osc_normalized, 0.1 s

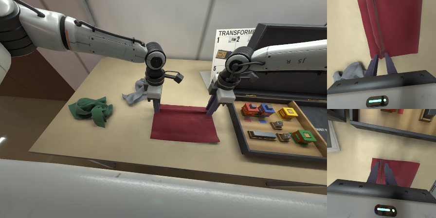R 466 -184 830, 0 0 -100, -100 -1 0, 22. L 458 69 833, 0 1 -100, -100 -1 0, 25. Base. Head 6 54. Camera 143 7 1267, 58 6 -81, 10 -100 0

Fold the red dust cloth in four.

[0.000, 0.001, -0.030, -0.001, 0.008, 0.003, 0.66, 0.001, -0.002, -0.037, 0.000, 0.000, 0.000, 0.60, 0.000, 0.000, 0.000, 0.000, 0.000]
